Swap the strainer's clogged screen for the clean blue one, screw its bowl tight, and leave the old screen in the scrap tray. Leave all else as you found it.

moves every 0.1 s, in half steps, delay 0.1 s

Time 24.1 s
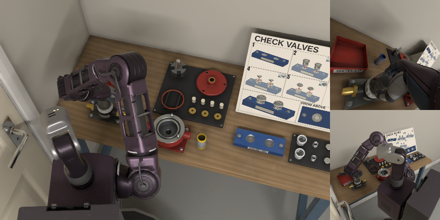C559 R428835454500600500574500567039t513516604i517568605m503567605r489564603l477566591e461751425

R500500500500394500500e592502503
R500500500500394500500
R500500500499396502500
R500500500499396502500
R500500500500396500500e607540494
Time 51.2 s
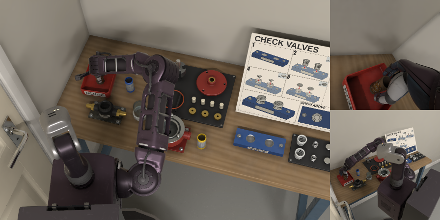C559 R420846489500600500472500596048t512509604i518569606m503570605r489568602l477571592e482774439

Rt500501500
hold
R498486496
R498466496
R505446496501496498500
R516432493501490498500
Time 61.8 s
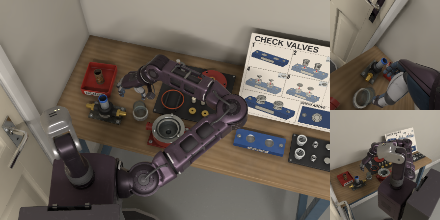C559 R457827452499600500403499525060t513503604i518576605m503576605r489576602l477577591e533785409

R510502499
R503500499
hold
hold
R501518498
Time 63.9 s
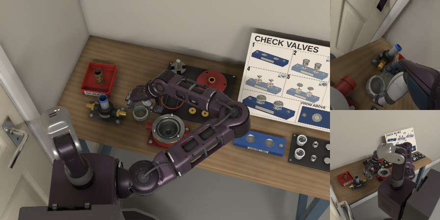C559 R461847452500600500403500524049t513509604i518570606m503570605r489570602l477570593e535793408

Rt500502500i500500499m500501500r500497500l500498499
Rt501516497i500494499m500498499
Rt502531491i499486497m501494498
Rt503536487i499481496m501490497l500501500
Rt503533488i499480496m501489497
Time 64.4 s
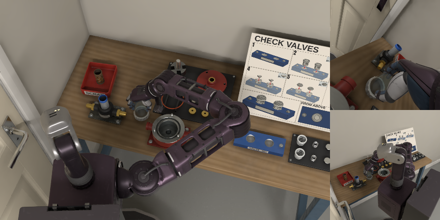C559 R461847452500600500403500524040t513515604i518568605m503568605r489564602l477565592e535793408

R498490499t503535488i500476495m500485497r500497500l500497500
R498474499
R498454499
R497436498t503535487
R496418500500498500500
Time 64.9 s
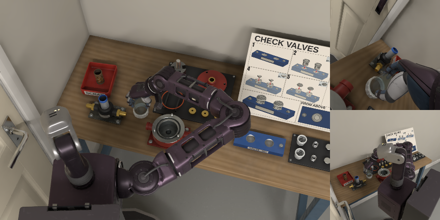C559 R461840452500600500403500524039t513516604i519567605m503568605r489561602l477562592e535791408

R497402501t503533488i498479495e496462495
R486396500500488500500e482456510
R460404501500470500500t504532489m501487497e463458536
R429432505498456499500e440462562
R403468508498448499500e423474579
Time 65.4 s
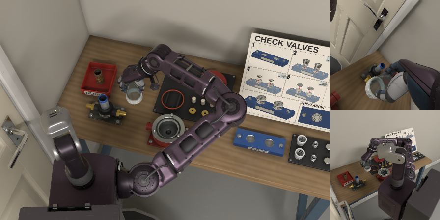C559 R455815452500600500400500509039t513516604i518567605m503568605r489561602l477562592e531782410

R396494509500450500500e416488579
R407502506502458501500t502532489e422496565
R425506503502468501500e433502551
R443516500500476500500e449508537
R464522501500484500500e470510522
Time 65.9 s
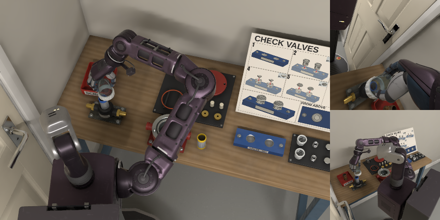C559 R432814454501600500404501471039t513516604i518567605m503568605r489561602l477562592e511778429

R483520501500492500500
R494514499502496501500
hold
hold
hold
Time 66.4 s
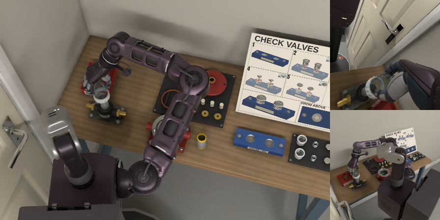C559 R429818455500600500406500465039t513516604i518567605m503568605r489561602l477562592e506780432

R498500499
R498502499500498500500
R498514499500486500500
R498528499500468500500
R498538499498452499500e469528523
R498542499498444499500e461512521
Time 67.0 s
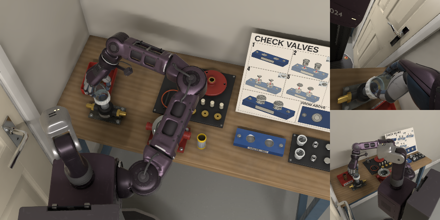C559 R429823455500600500413500451039t513516604i518567605m503568605r489561602l477562592e504783434

R497540498500446500500e459496517
R497532498500456500500e464494513
R498522496500472500500e476498509
R499514497501486498500e488500504
Re494496501
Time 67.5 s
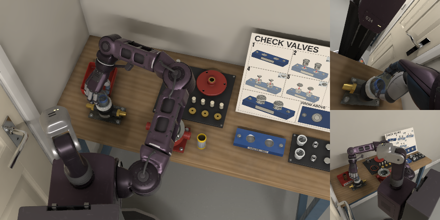C559 R429831455500600499438499422039t513516604i518567605m503568605r489561602l477562592e495784438

hold
R497498498500500500500
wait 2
R497504498
R497510498e498494499
R498512499e497488498
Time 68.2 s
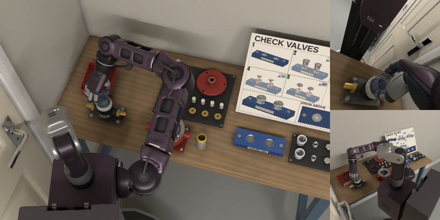C559 R429832455500600500439500421039t513516604i518567605m503568605r489561602l477562592e495784438

R498510499e498494499
R499510497t501531490i499480496
R499510497
R497498498
hold
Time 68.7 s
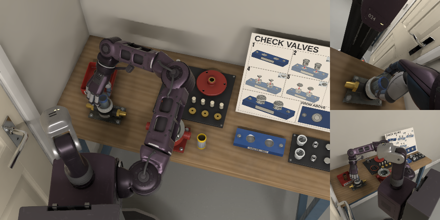C559 R429835455500600500439500421039t513515604i517567605m503567605r489561602l477562592e494783438

hold
hold
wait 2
R497500498502514501500t501534488i500479495m501487496
R497500498502534501500t501535487i500478495m501486496
R497500498500564500500t502536487i499478495e545482476
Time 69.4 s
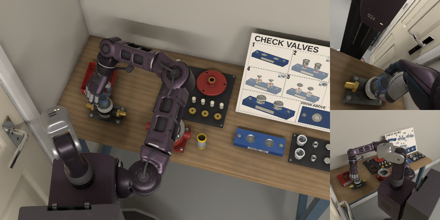C559 R429834455500600500436500423039t513515604i518567605m503567605r489561602l477562592e495783438

R497500498500590500500
R497500498500602500500e555454457
R496500500500604500500
R496500500500602500500e502404452
R494500499502596501500
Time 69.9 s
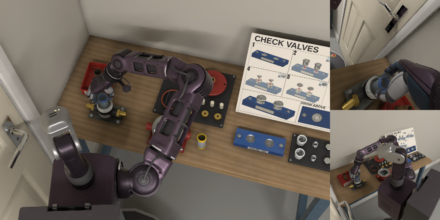C559 R429835454501600500402501481039t512515604i518566605m503567605r489561602l477562592e507773429

R496500500501572503500
R497500501499544502500t504535487i499479495
R498500503500532500500e445446475
R499500502501528498500t505534488i499480496e459466482
R498500499500528500500e480484490
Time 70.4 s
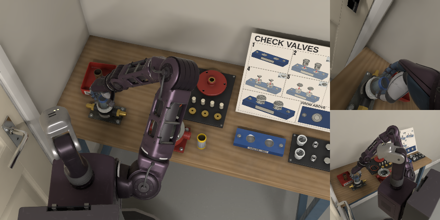C559 R429835454500600500412500547039t512515604i519566605m503567605r489561602l477562592e494749418

R499500502498528499500
R497500501500528500500
R498502499500544500500
R497502501500574500500e535558538
R497500501500596500500e503550544
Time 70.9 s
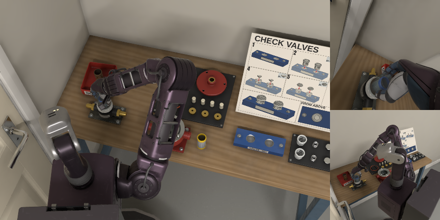C559 R429835454500600500428500570039t512515604i519567606m503567605r489561602l477562592e494749419

R497500501500604500500
R497500501500604500500
R497500501500604500500e402482510
R498502499501604498500e392476499
R498500499501604498500e390476491
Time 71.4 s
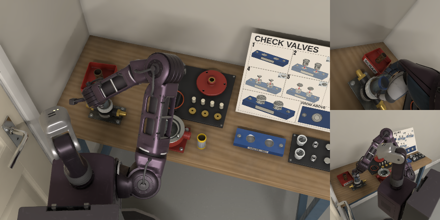C559 R428835454499600500511501599039t513515604i519566606m503567605r489561602l477562592e483753426

R500500500500602500500e396482485
R500500500500604500500
R500500500500602500500t504533488i498480495m501487496e434516504
R501502498498602499500e430512495
R499500497500578500500e438502485
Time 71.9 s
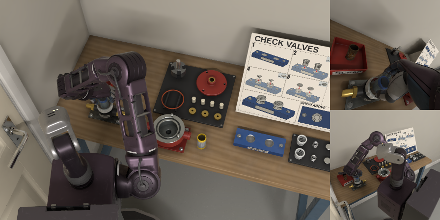C559 R428835455500600500587500549039t513515604i519566606m503567605r489561602l477562592e459751425

R499500497500540500500
R499500497t503535487i499478495
hold
Rt503536487m501486497
Rt501519496i499488499m500493499
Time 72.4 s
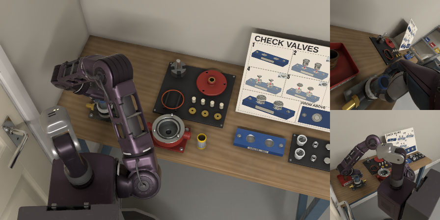C559 R428835455500600500599500514039t514515604i518567605m504567605r489561602l477562592e451752423

R499500497500496500500t499500500i499500500m500499500
R499500497500494500500t500498500i500502500m500502500r500502500l500502500
R499500497500492500500t500496500i500504500m500504500r500505500l500505500
R499500497500470500500t499490500i500508500m500508500r500511500l500512500e522500506
R501500498500432500500t498490500m500508500l500510500e555504518
